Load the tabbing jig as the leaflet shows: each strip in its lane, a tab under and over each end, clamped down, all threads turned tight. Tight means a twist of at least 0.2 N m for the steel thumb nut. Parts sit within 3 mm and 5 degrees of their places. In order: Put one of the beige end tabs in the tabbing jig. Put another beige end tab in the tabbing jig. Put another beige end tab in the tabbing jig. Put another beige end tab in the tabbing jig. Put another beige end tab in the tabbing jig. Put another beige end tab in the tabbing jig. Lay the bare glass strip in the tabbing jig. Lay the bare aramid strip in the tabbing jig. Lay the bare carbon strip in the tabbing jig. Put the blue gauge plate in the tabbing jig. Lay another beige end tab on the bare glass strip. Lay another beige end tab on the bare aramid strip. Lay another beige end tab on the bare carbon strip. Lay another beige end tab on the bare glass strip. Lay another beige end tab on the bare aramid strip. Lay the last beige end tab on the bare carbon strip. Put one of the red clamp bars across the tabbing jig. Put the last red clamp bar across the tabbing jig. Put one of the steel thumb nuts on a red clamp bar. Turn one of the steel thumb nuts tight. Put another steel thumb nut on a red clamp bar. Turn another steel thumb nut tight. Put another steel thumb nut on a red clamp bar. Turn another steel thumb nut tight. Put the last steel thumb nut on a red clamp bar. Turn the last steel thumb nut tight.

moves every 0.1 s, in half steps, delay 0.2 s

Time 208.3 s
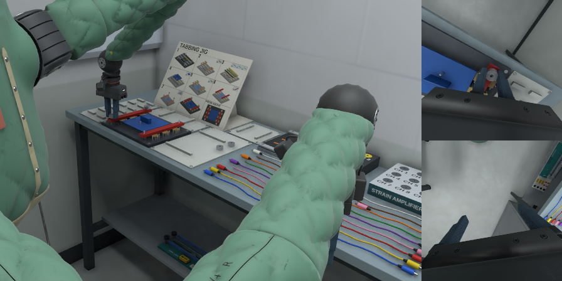C523 R552612409500600500519500598110e489573300 L413662668500600500422500563023e480521606

L498496498500612500500
L498496498500604500510
L500496498500566500500
hold
hold
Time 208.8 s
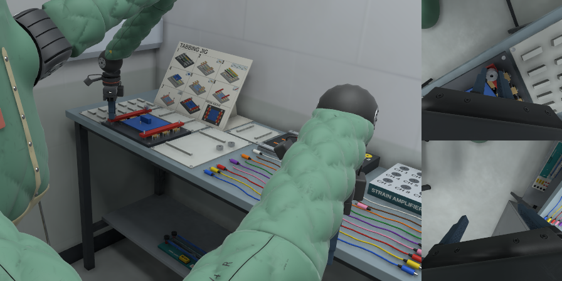C523 R552612409500600500519500598110e489573300 L413662668500600500509500600033e475517607

hold
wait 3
L496496498
hold
L496496498
hold
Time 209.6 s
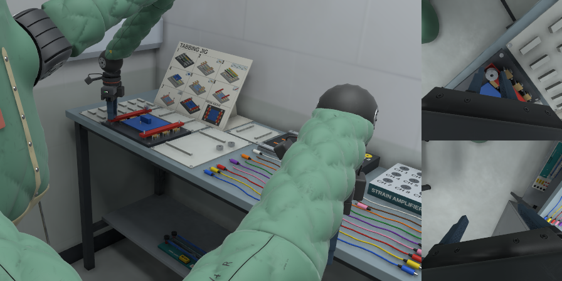C523 R553612409500600500519500598110e489573300 L413662668500600500512500599033e475517607

hold
L498496498500454500500
L498496498500408500500e520518493
L498498500500394500500
L498498500500388500500
L498498498500388500500
L498496498500390500500e520518491
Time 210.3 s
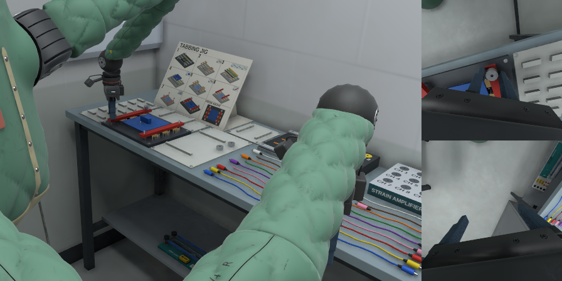C523 R553612409500600500519500598110e489573300 L413662668500600500450500587033e479521606

L496496498500390500500
L498496498500388500500
L498496498502388500500
L498498498502390500500e514512494
L498498498500392498500
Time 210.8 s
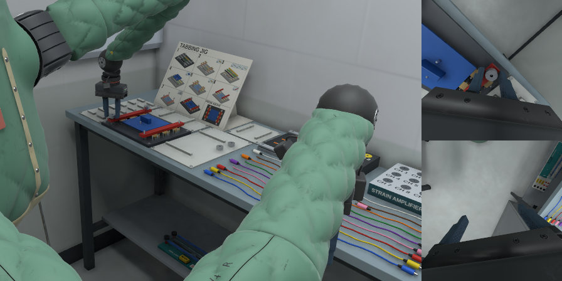C523 R552612409500600500519500598110e489573300 L413662668500600500400500500033e484526604

L498496500500392498500
L496496500500390500500
L498496498500388500500
L500498498500390500500
L498498498500388500500e512512494
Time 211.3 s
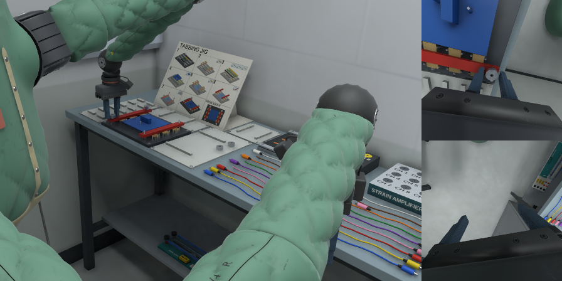C523 R552612409500600500519500598110e489573300 L413662668500600500449500414033e487530603

L496496498500388500500
L496496498500388500500
L498496498500390500500
L498496498500390500500e510510494
L498498498500390500500
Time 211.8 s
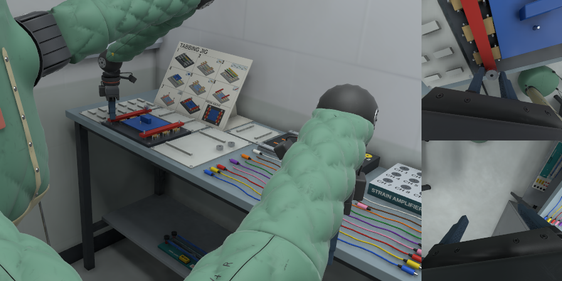C523 R552612409500600500519500598110e489573300 L413662668500600500549500413033e490533602

L498498498500388500500
L498496500500388500500e508510496
L498496500500388500500
L498498498500388500500
L498498498500398500500
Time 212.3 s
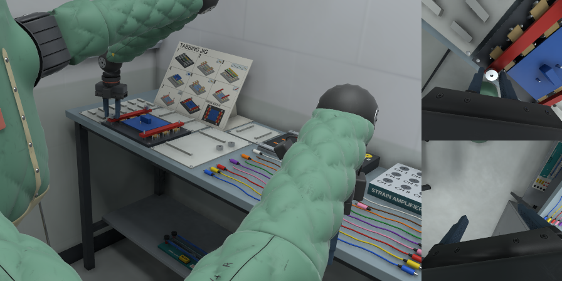C523 R553612409500600500519500598110e489573300 L413662668500600499600500499033e491535602

L498496498500436500500
hold
hold
L498496498500500500479
hold
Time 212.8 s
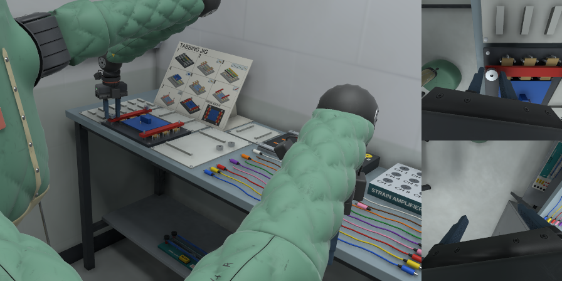C523 R553612409500600500519500598110e489573300 L413662668500600500583500555033e492537601

hold
hold
hold
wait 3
L498498498500546500500e502496498
L498498498502592500500
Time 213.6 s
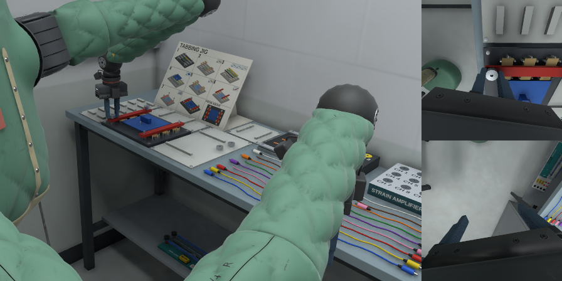C523 R553612409500600500519500598110e489573300 L413662668500600500583500555025e492537601

L496498498500610500500
L498498498500610500500e494492502
L498498498500610500500
L498498498500610498500
L498498498500610498500
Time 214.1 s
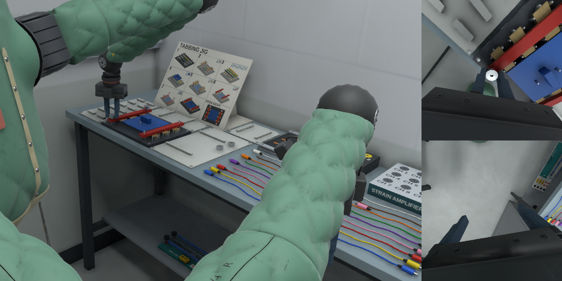C523 R553612409500600500519500598110e489573300 L413662668500600500593500463025e490534602

L498498498500610500500
L498498498500610500500e494488502
L498498498500612498500
L498498498500610498500
L498498498500612500500
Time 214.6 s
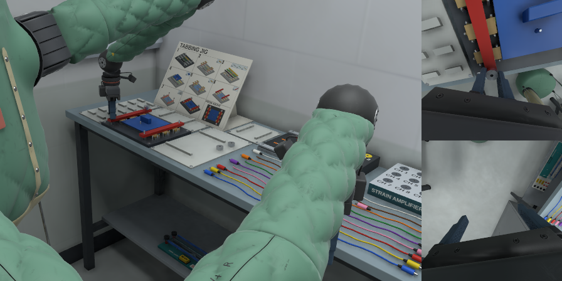C523 R553612409500600500519500598110e489573300 L413662668500600500515500401025e488531603

L498498498500610500500e496488500
L498498498500610500500
L498498498500610500500
L498498498500610500500
L498498498500608500500e490484502
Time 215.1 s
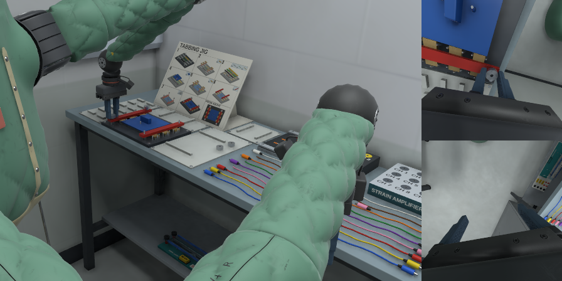C523 R553612409500600500519500598110e489573300 L413662668500600500421500438025e486528604

L498498498500610500500
L498498498500610500500
L498498498500610500500
L498498498500610500500e486482504
L498498498500612500500
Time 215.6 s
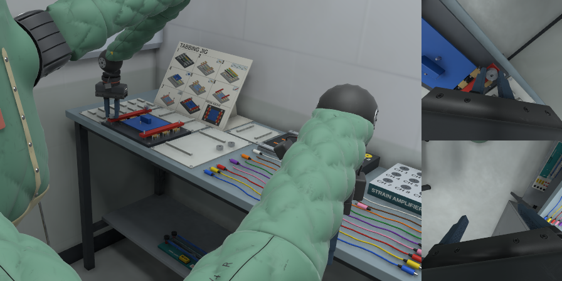C523 R553612409500600500519500598110e489573300 L413662668500600500406500535025e482524605

L496498498500610500500
L496498498500612500500
L498498498500608500500
L498498498500600500510e480482507
L498498498500564500508
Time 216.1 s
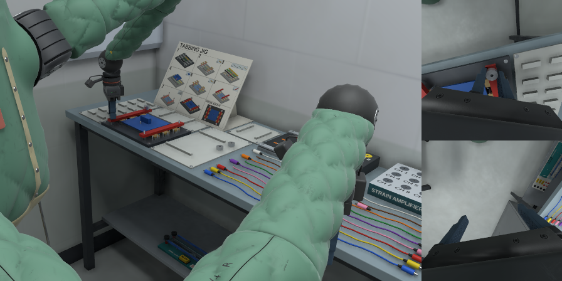C523 R553612409500600500519500598110e489573300 L413662668500600500484500599025e478519607

L496498498500522500500
hold
hold
hold
hold
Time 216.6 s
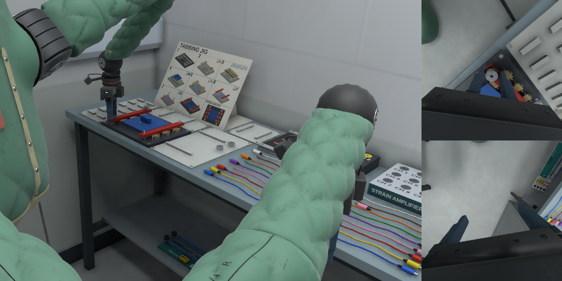C523 R553612409500600500519500598110e489573300 L413662668500600500513500599033e475517607

hold
L498496498500454498500
L498496498500408498500
L498496498500392500500
L498498498500390500500
L498498498500388500500
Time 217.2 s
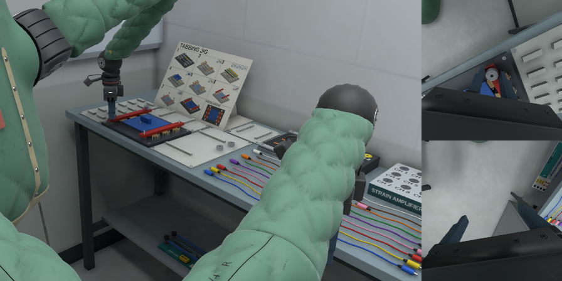C523 R552612409500600500519500598110e489573300 L413662668500600500470500595033e479520606

L496496498498390500500e518520493
L498496500500390500500
L498498500500390500500
L498498498500392500500
L498496498500390498500e514514494
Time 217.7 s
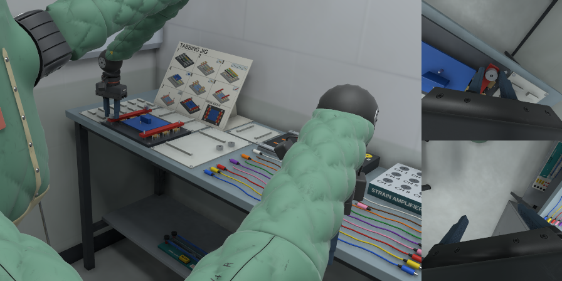C523 R552612409500600500519500598110e489573300 L413662668500600500402500521033e484525605

L498496498500390500500
L498496498500392500500
L498496498500388500500e514514494
L498498498500388500500
L498498500500390500500
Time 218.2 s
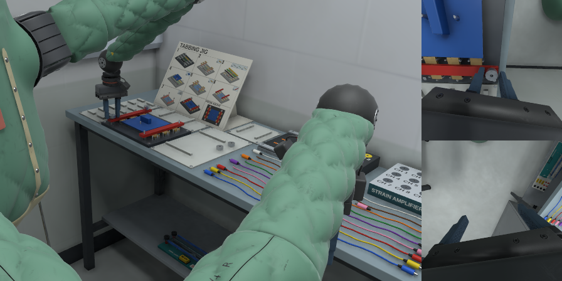C523 R553612409500600500519500598110e489573300 L413662668500600500433500426033e487529603

L498496500500392500500
L498496498500390500500e514510492
L498498498502390500500
L496496498500390500500
L496496498500390500500e508510496
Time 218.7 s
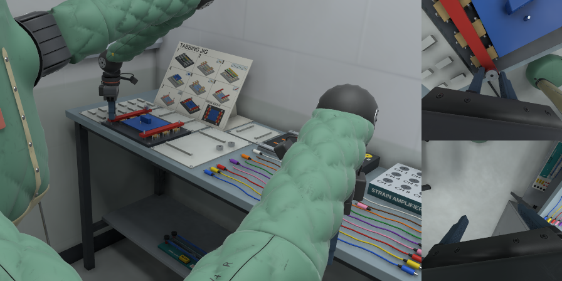C523 R553612409500600500519500598110e489573300 L413662668500600500530500405033e489533602

L498498498500390500500
L498498498500388500500
L498496498500392500500
L498496498500392500500
L498498498500388500500e510510494
